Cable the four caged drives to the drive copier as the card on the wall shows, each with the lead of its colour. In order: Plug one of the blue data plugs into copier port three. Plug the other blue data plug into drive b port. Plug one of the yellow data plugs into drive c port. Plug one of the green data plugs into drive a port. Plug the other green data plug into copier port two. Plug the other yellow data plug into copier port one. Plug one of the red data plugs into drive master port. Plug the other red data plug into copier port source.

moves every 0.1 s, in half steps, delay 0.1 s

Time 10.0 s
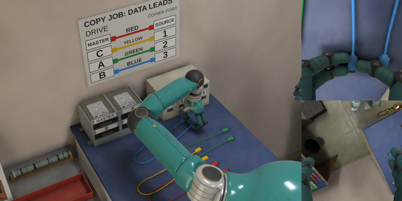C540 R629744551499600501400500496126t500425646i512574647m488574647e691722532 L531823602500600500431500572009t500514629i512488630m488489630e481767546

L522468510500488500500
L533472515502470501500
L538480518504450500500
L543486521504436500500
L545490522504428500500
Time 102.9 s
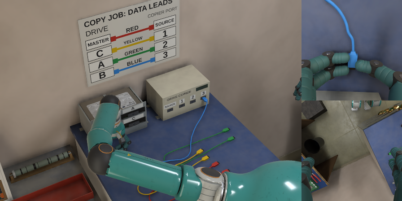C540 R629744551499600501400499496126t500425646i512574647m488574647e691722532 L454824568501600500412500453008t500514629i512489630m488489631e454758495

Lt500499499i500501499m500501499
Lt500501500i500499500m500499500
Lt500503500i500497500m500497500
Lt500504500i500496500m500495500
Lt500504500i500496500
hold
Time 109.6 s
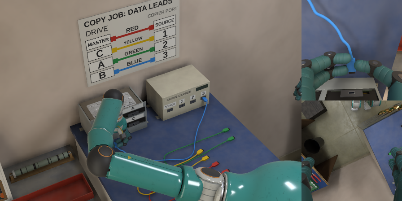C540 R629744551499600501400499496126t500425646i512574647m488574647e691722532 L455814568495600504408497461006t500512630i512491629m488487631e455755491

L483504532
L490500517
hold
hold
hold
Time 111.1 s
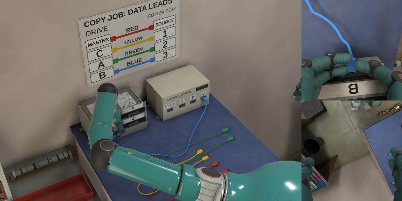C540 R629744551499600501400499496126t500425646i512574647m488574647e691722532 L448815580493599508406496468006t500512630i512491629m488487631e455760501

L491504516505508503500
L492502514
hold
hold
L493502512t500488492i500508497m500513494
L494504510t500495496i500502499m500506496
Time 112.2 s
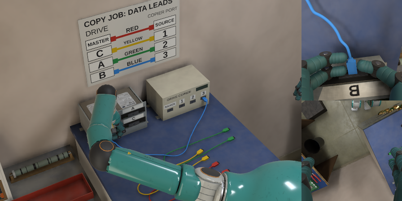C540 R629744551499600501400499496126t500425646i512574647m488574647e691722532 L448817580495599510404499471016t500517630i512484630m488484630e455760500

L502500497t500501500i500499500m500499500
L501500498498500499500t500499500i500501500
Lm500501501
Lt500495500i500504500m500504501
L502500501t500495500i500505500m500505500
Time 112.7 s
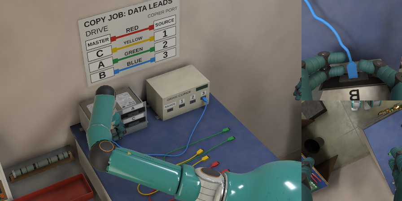C540 R629744551499600501400499496126t500425646i512574647m488574647e691722532 L449817579497600509404500471018t500518630i512483631m488483631e455760500

Li500505500m500505500
Lt500501500i500505500m500506500
L502500501i500505500m500505500
Li500506500m500501500
Li500506499
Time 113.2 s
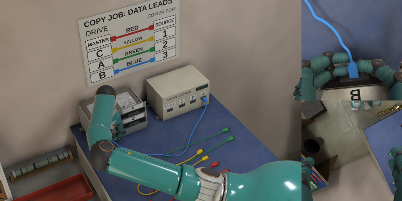C540 R629744551499600501400499496126t500425646i512574647m488574647e691722532 L449817579497600509404500471010t500516630i512489631m488489631e455760500

L500500500i500506499
Li500506499
L501498503i500506499
Li500504499
L499498506t500492496i500505496m500505497
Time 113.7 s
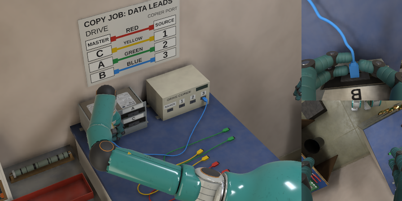C540 R629744551499600501400499496126t500425646i512574647m488574647e691722532 L449817579497600509404500471009t500518630i512494632m488489631e455760500

L496500507t500487493i500509494m500509495
L498500508t500483490i500512492m500512493
L501500510
L498500511
L496500511m500510495
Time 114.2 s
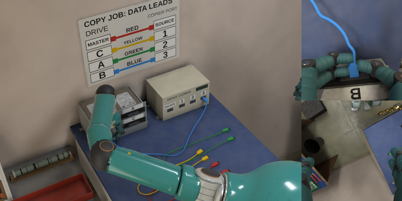C540 R629744551499600501400499496126t500425646i512574647m488574647e691722532 L449817580497600508405500470005t500515629i512496630m488491629e455760501

L494498510
L491498511
L491500511t500485491
Lm500511494
hold
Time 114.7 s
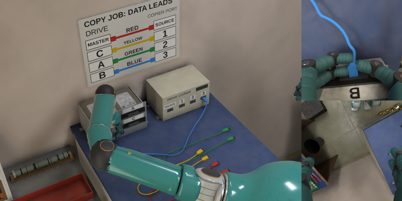C540 R629744551499600501400499496126t500425646i512574647m488574647e691722532 L448817580497600508404500470004t500514629i512495630m488490630e455760501

hold
L499500506t500488492i500509495m500510495
L503500502t500495496i500499498m500502498
L504500500t500504499i500489500m500493500
L504502500t500507501i500486501m500489501
Lt500507501i500486500m500489501
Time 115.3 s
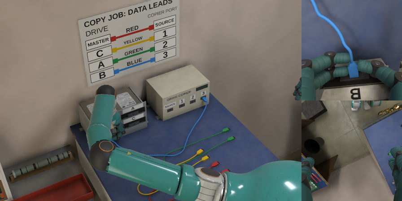C540 R629744551499600501400500496126t500425646i512574647m488574647e691722532 L449817580497600509404500470011t500516629i512489630m488488629e455760500

Lt500506502i500492501m500493501
Lt500502500i500497500m500498500
Lt500500499
L501498498m500499500
L502486497
L504474489
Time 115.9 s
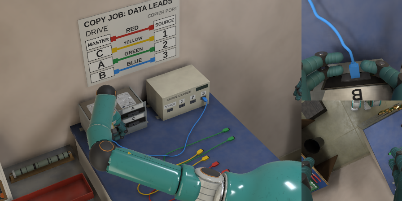C540 R629744551499600501400499496126t500425646i512574647m488574647e691722532 L449817579497600509404500471025t500522629i512479631m488480631e455760500

L515468471494500499500
L528466456490502497500
L557474455488512497500
L586486460489526498500
L605496476494538499500
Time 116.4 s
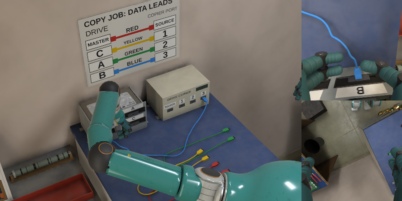C540 R629744551499600501400500496126t500425646i512574647m488574647e691722532 L454810573499600505404500472026t500522629i512479631m488479631e455757495

L616502489497544498500
L620506497497548498500
L620508497498548499500
L622508498499548497500e511508553
L622508498499548497500
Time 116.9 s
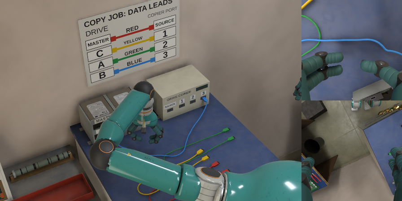C540 R629744551500600501400500496126t500425646i512574647m488574647e691722532 L487810568499600500401499514026t500522629i512479631m488479631e455758501

L619506498501548498500
L619508498500548500500
L615508498498546499500
L609508497499542497500
L593510497501536498500e539510567
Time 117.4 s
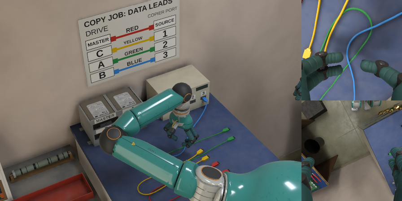C540 R629744551500600501400500496126t500425646i512574647m488574647e691722532 L519812567499600500417499556026t500522629i512479631m488479631e462762521

L571516498500528500500
L542522499498516499500
L516526500499506497500
L503516499501502498500
hold
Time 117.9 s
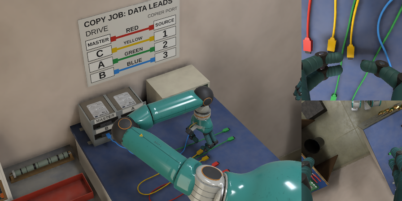C540 R629744551499600501400500496126t500425646i512574647m488574647e691722532 L535816567500600500431500572026t500522629i512479631m488479631e469766533

L500500500
hold
L500502500t500497500i500503500m500504500
L499516495t500497499i500502499m500503499
L496528491t500497500i500503500m500503500
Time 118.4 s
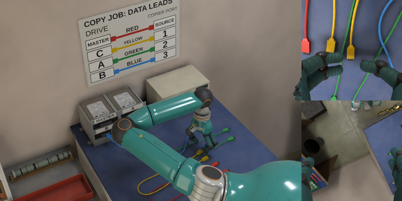C540 R629744551499600501400499496126t500425646i512574647m488574647e691722532 L535818567500600501431500572023t500521629i512481630m488480631e469766533

L495528492498500499500t500498499i500502499m500502499
L498518496t500494497i500505498m500505498
L500512500t500501500i500501500m500501500
Lt500498499i500503499m500503499
L495502504t500503502i500498501m500498501
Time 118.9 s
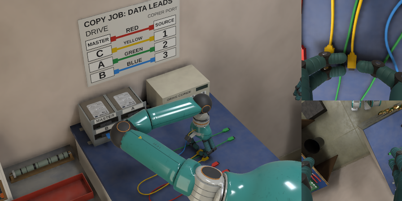C540 R629744551499600501400499496126t500425646i512574647m488574647e691722532 L535823566500600500431500572016t500517628i512484629m488484629e468768532

L489502510i500498501
L487500513
L487500513
L487502513i500499501
L488502512
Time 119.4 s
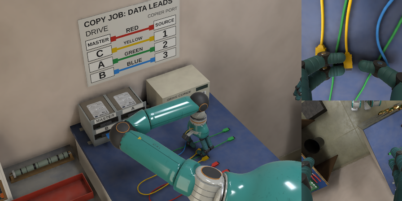C540 R629744551499600501400499496126t500425646i512574647m488574647e691722532 L532823568500600500431501572019t500519629i512483630m488482630e467769532

L495504504
L502508497m500501500
L506512494i500499502
L504514498
L501512498i500496504
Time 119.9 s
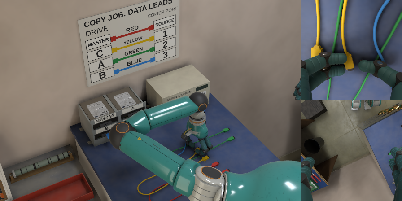C540 R629744551499600501400499496126t500425646i512574647m488574647e691722532 L532824569500600500431500572018t500519629i512486627m488482630e467769531

Li500495505
Li500494506
Li500493507
Li500492508
L501504498
L502498497i500491508
L501500494i500490508
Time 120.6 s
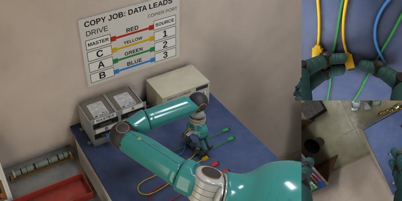C540 R629744551499600501400499496126t500425646i512574647m488574647e691722532 L532823569500600500431501572018t500519629i512486629m488483630e467769531

L502504492i500490507
L501508494i500490506
L502512497
L501514498
Li500497500
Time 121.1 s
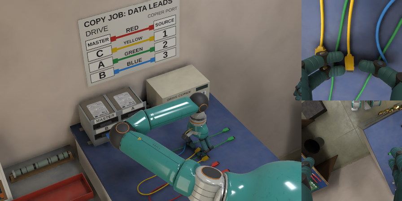C540 R629744551499600501400499496126t500425646i512574647m488574647e691722532 L532823568500600500431501572021t500519629i512479634m488483630e467769531

Li500498500
Li500499500
Lt500496500i500505499m500504500
L501504498i500506499m500505500
L500502500t500496500i500506499
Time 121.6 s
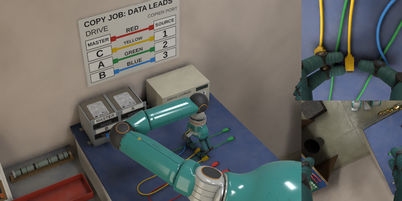C540 R629744551499600501400499496126t500425646i512574647m488574647e691722532 L532824567500600499431501572018t500517629i512480632m488484630e467769531

L499500502t500497500i500501499m500505500
Lm500505500
Lt500498500m500499500
Lt500499499i500504499m500501499
Lt500499498m500502498
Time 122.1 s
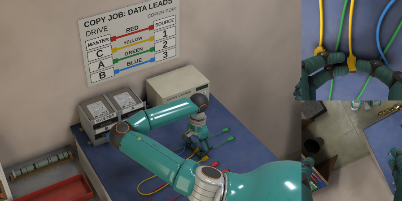C540 R629744551499600501400499496126t500425646i512574647m488574647e691722532 L532824568500600500431500572012t500514630i512482631m488488631e467769531

L500502500i500505499
Lt500499499i500503499m500503499
Lt500498499i500503499m500503499
Lt500497499
Lt500496499m500504499
Lt500496498i500502499m500505498
Lt500495498i500503499
Li500504499m500506498
Lt500494497m500507497
Lt500493497i500504498
Lt500492496i500505498m500508497
hold
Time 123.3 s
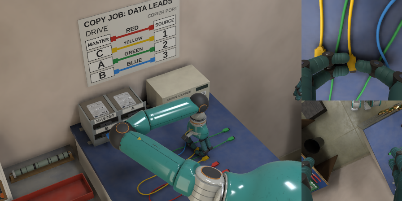C540 R629744551499600501400499496126t500425646i512574647m488574647e691722532 L532824568500600500431500572008t500514629i512489629m488489631e467769531

Lt500491496m500509496
L500502500t500491495i500506497m500510495
Lt500490494
L500502500t500492496i500505498m500508496
L498500503t500497499i500501500m500503499
L496500507t500501500i500499500m500499500
L495500509t500503500i500497500m500498500
L495502509t500504500i500496500m500496500
L498506503t500504500i500496500m500496500
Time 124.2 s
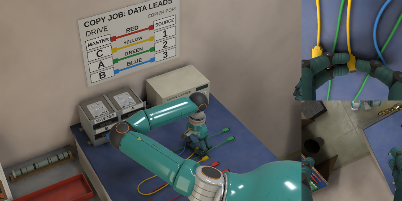C540 R629744551499600501400499496126t500425646i512574647m488574647e691722532 L531824569500600500431500572009t500514630i512489630m488488631e467769531

L501512498m500496500
L501510498i500498500
hold
Lm500497501
hold
Lm500497502
L500500500m500496502
L502498501
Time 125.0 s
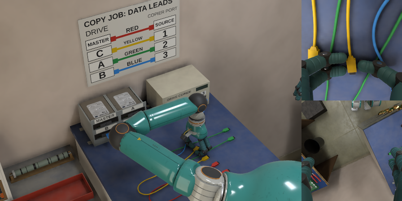C540 R629744551499600501400499496126t500425646i512574647m488574647e691722532 L531825569500600500431500572016t500518629i512485630m488485630e467770531

L502498501t500501501
L502500501
L502504501
L500506500t500499500m500499501
L500506500
Lm500499502
L500506500
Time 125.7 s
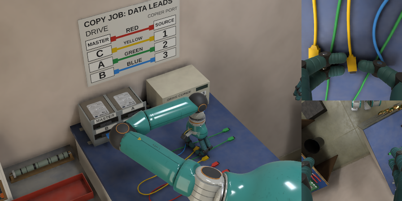C540 R629744551499600501400499496126t500425646i512574647m488574647e691722532 L531825569500600500431500572018t500518629i512484630m488482631e467770531

hold
Lt500496500i500503501m500503501
L500504500t500495500i500504501m500505500
L500502500
Lt500501500i500499500m500505500
L499500502i500499500m500505500
Lt500501500i500501500m500501500
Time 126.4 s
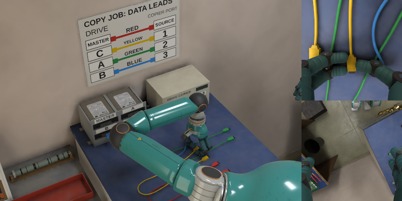C540 R629744551499600501400499496126t500425646i512574647m488574647e691722532 L532825569500600500431500572011t500514629i512486631m488486631e467770532

Lt500495497i500506498m500503498
Lt500489494i500510495m500506495
Lt500486492i500511494m500509494
hold
Li500512494m500510495
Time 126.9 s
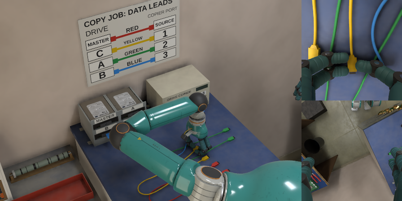C540 R629744551499600501400499496126t500425646i512574647m488574647e691722532 L531825569500600500431500572009t500514629i512488630m488488630e467770532

hold
hold
L500496500
L500490500
L500484500
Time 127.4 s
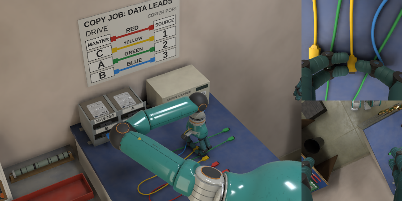C540 R629744551499600501400499496126t500425646i512574647m488574647e691722532 L531824569500600500431500572009t500514629i512488631m488488630e467770532

L498480499
L486472504500496500500
L468468507502490501500
L445470511502470501500
L421476516503450499500
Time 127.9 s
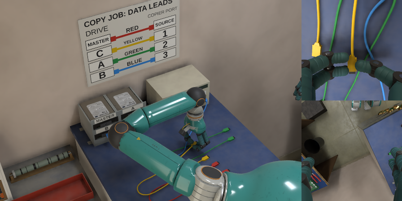C540 R629744551499600501400499496126t500425646i512574647m488574647e691722532 L528818570500600500429500570009t500514629i512488631m488488630e466767529

L404484520504434500500
L396486522504424500500
L391486524506422501500
L391486524506422501500
L392490525505422503500
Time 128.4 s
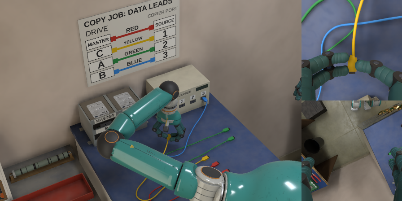C540 R629744551499600501400499496126t500425646i512574647m488574647e691722532 L503813575499600504401499517009t500514629i512488631m488488630e458762514

L398496531504428505500
L419512538502452504500
L442526547502474501500e504508516
L466522542502490501500
L481508533
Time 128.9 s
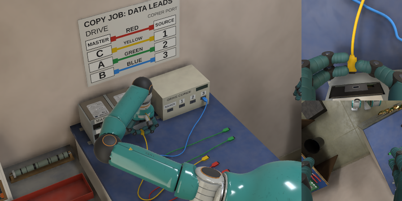C540 R629744551499600501400499496126t500425646i512574647m488574647e691722532 L479814584496600505407498464008t500514629i512488631m488488630e457762511

L492502518
hold
hold
hold
L495500509
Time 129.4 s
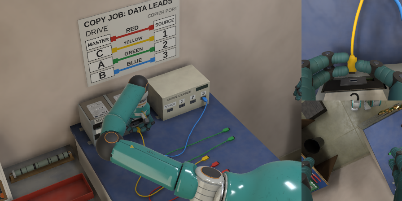C540 R629744551499600501400499496126t500425646i512574647m488574647e691722532 L476815589495600506407498463008t500514629i512488631m488488630e458764514

L490502517499500497500
L489502519
L492500514
L494498510
L495500509t500486491i500512493m500511495
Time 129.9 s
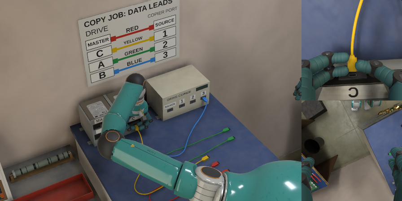C540 R629744551499600501400500496126t500425646i512574647m488574647e691722532 L474816592497600505407499463008t500514629i512488631m488488630e459765517

L494500510503506502500
L492500514507510504500
L490502517510510506500
L489502519509510505500
L490500517505508503500
